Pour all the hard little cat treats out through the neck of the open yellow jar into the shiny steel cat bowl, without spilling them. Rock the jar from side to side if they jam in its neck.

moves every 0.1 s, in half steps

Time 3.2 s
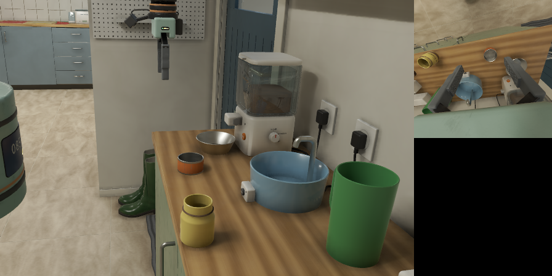C521 R473552495500600500479500598080e406428477

hold
R501500499500498500500
R504502496500494500500
R508506489499486499500
R515510482500478497500
R522516472499466496500
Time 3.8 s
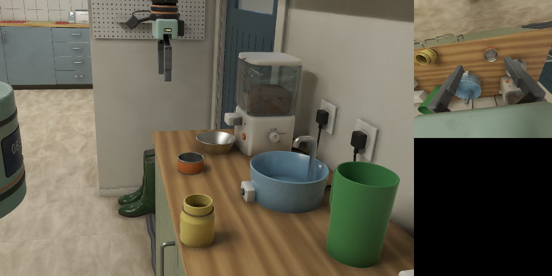C521 R474553493501600500472501596080e407428477

R527520462499456493500
R528528452497446492500
R525532446497440489500
R522536441494438486500
R518538436493436484500
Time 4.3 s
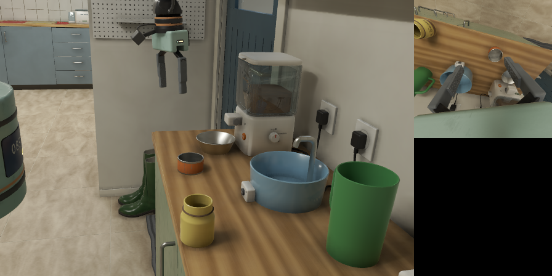C521 R480559483508600499437505578080e412430471

R512540436490436484500
R508540435489436483500
R504542434486438480500
R500542432484440479500
R497542432483440477500
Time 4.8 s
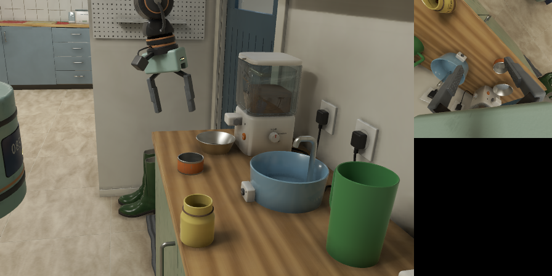C521 R482569469522598497411521539080e416432464

R495542434480442477500
R494544435479442476500
R491544438476444476500
R490542439474446475500
R490540439470448473500
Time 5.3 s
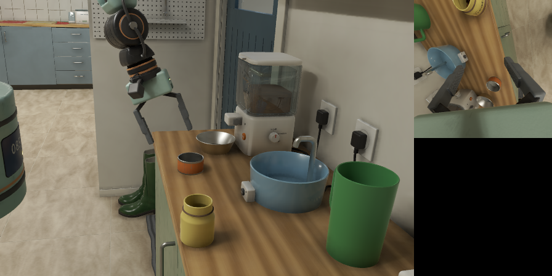C521 R481578456538592496408538498080e421437470

R490540439469448472500
R491538441465450470500e563584585
R493538442463452469500
R493536445460456469500
R493536448459458468500
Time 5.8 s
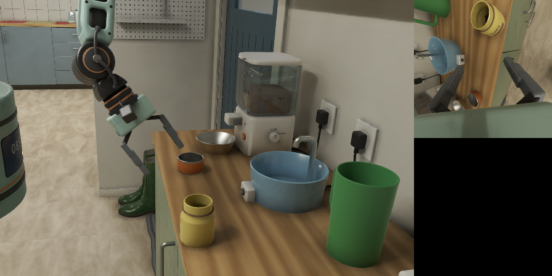C521 R479587442561579493429550451080e435455487

R493534451457460466500
R494532452455462466500
R496530456455464466500
R498528462452468466500
R500528463450470465500
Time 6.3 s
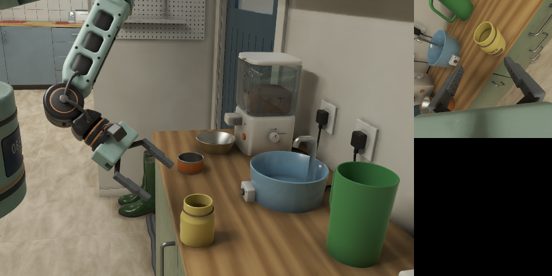C521 R478595432581558490460542418080e448488496

R503526466449474463500
R504526470450476465500
R503522477453480465500
R503518483457484469500e500614497
R504514487463490472500e497588497
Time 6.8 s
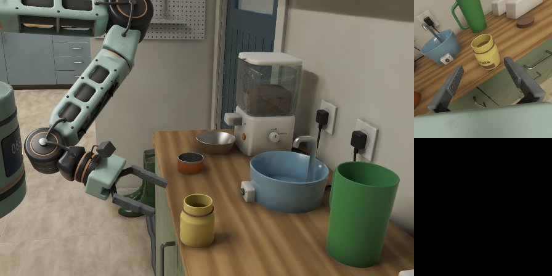C521 R479600426594531489483515403080e451521498

R506510489469494478500e496566493
R504508493477496483500
R503504494486498489500
R501502496491498494500
hold
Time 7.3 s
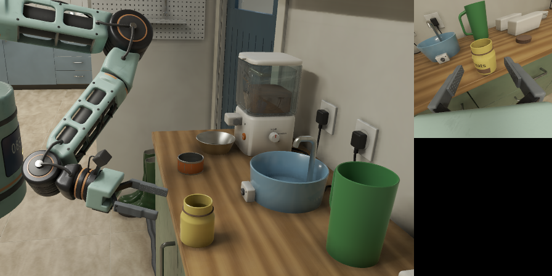C521 R480602424598518488488500401080e450531497

hold
R501500501
R506506500
R513514499
R527528496
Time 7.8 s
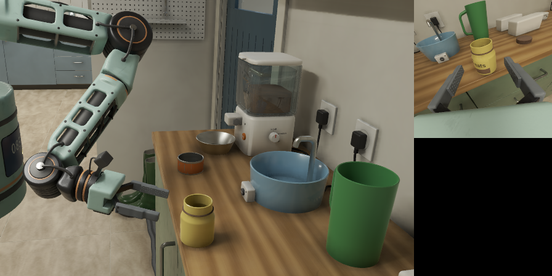C521 R481603424598518488488500401080e450532497

R542536494
R558538493
R565532491
R568522491e507496484
R565512491
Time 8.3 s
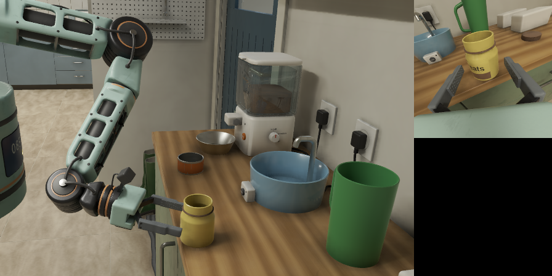C521 R492610423598517488488500401080e451535495

R557504491
R545502494
R533500496
R523500497
hold
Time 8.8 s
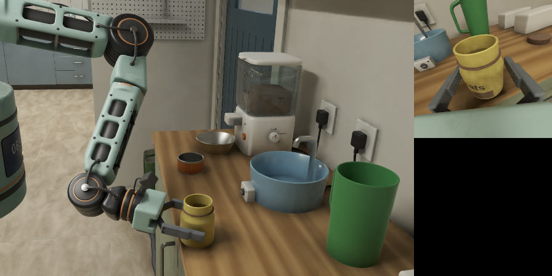C521 R502611421598518488488500401080e452533494

hold
hold
R500498500500500500483
hold
hold
hold
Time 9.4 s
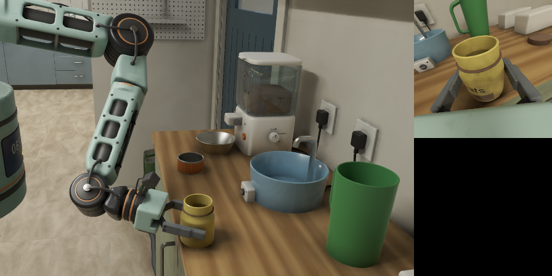C521 R503611421598518488488500401067e452533493

hold
hold
hold
R499494499501500499494
R499486499
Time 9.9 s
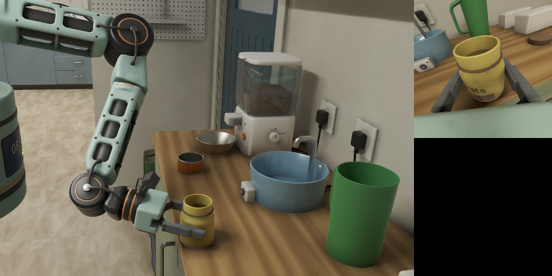C521 R503611421598518488488500401067e452533494

R499472499
R499460501
R499452501
R499452501
R500458500
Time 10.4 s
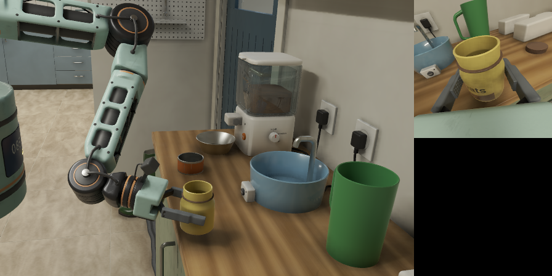C521 R503602421598517488488500401067e452527495

R500470500
hold
hold
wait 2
R497494506
R496488516e497484511
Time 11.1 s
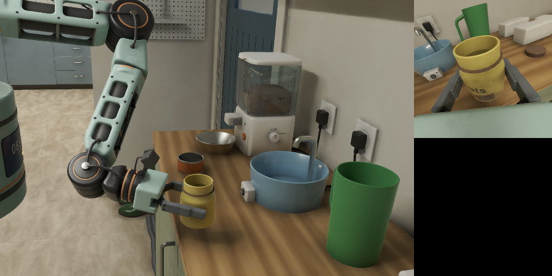C521 R503600421598517488488500401067e452525496

R493482535500498500500e492476525
R490478555500496500500e486470537
R489474582500490500500e478468551
R491474603500486500500e469466565
R492476624500480500500e464464571
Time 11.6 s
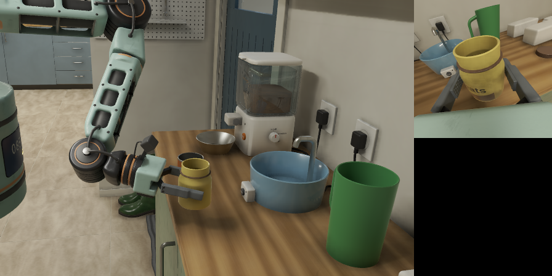C521 R501595434598518493493500400067e448518505

R494480637500476500500
R495482644499472499500
R496486649500472500500
R499488648501472499500e448472570
R499490648504472499500e451470561
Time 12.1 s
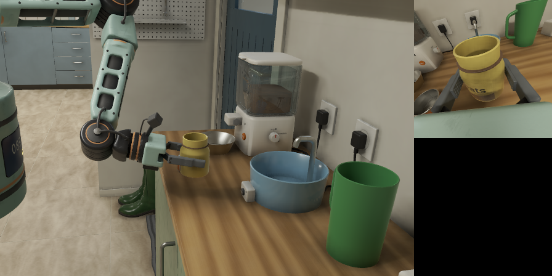C521 R500592466598518512512500401067e438512522

R499494646508472500500e456470550
R501496647514472503500e458468545
R502498646520474506500e463468534
R502500646524476507500e466466531
R503500641527480510500e472462523
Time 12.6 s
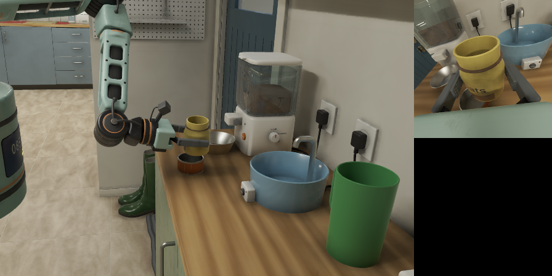C521 R500592498593517533531511406067e429505531

R505500640530480513500e477462517
R505502637533482515500
R505502632535484518500
R506502627537486520500
R506504624537488520500
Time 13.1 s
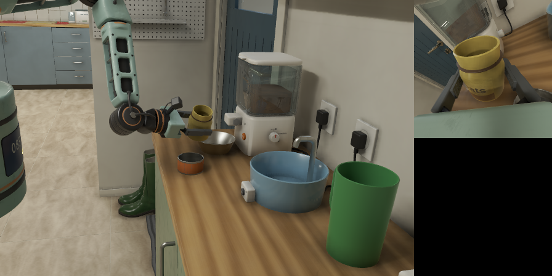C521 R502593527586518549540538416067e425498534

R509504622537490522500
R510504617537492522500e504482490
R510504609535494524500
R510506598533496524500
R512504582528498520500
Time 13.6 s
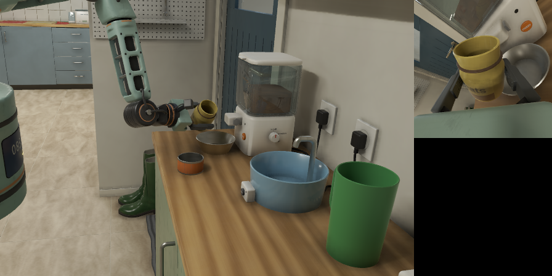C521 R504594552580517558535565433067e425496532

R509504565521500515500
R506502542514502511500
R504500527510502507500
R501498513
R500498506
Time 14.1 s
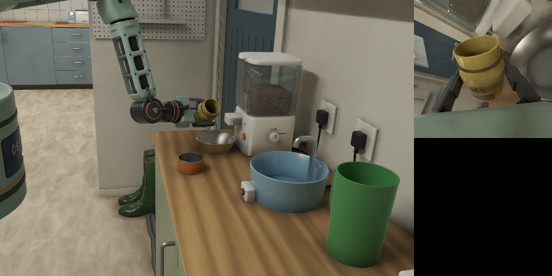C521 R506595562579517559529575440067e426496532

hold
hold
hold
R499498499501500501500
R499498499503500503500
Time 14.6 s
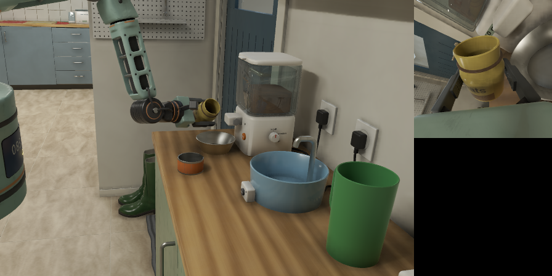C521 R506595563578517559528575440067e426496532

R500500500507502504500
R501500501516504510500
R500500503524506515500
R500498503533506521500
R501496501537506525500
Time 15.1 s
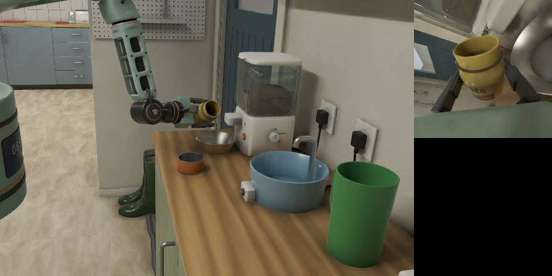C521 R506596563579517559520584450067e429496529

R503494500538506527500
R503492500540508525500
R501494499540508525500
R503496497541506524500
R506496494540506525500e534504460
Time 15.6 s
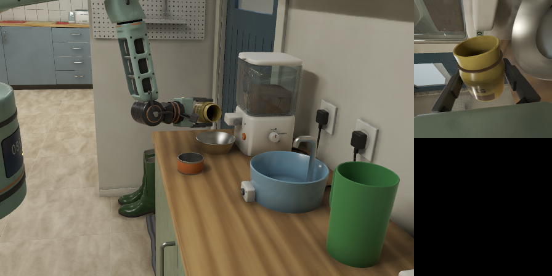C521 R506595563579515560499597477067e435495522

R504498493538506524500e532506462
R504496493535506521500e528502463
R501498493533504518500
R503498492528504517500
R501498493524502515500
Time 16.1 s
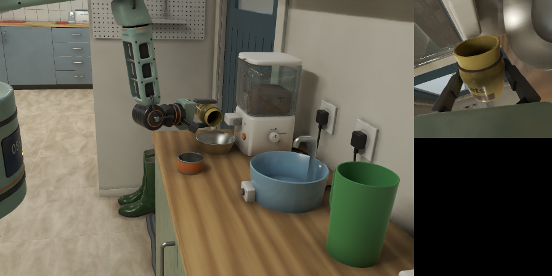C521 R507595562579512560483599503067e440496515

R501496493521502513500
R503496494520502511500
R504498493521502513500
R503498492521502513500
R501498493521502513500
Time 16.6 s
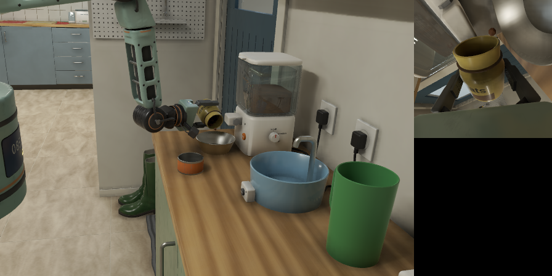C521 R508595560579510560473594519067e444497510

R501498493520502511500
R501500493520502511500
R501502490520502511500
R501502490521502513500
R500500492521502513500
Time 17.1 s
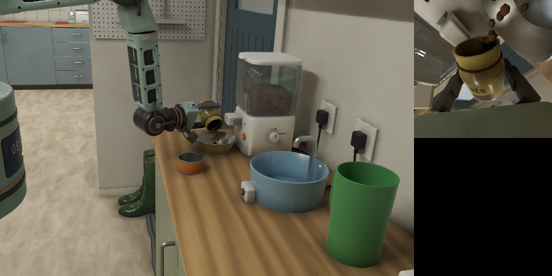C521 R509595558579508560465588534067e446499506

R499500493520502514500
R499502490520502514500
R499502490520502514500
R499502490521502513500
R499500490521502513500
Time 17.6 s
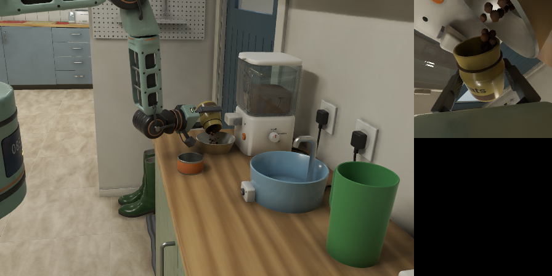C521 R509596557580508560457577547067e449500501

R496500490523502514500
R497500489524502518500
R496500487526502520500
R499496487526502520500
R499496487527502518500
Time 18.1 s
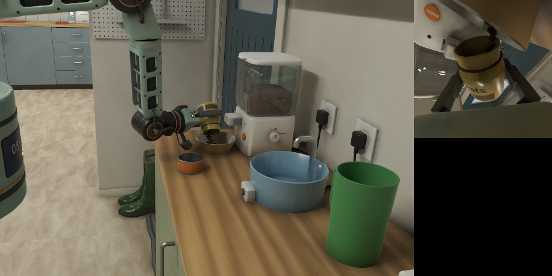C521 R508597554580507560449561560067e452501495

R500494486528502520500
R500494486528502520500
R501494487523502517500
R501496493516500513500
R501498496510500507500
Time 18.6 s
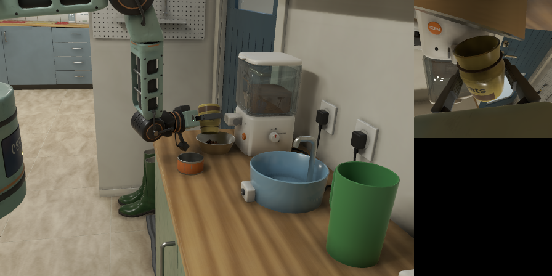C521 R508596552580507560443542571067e454501489

hold
hold
hold
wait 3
R497496500
hold
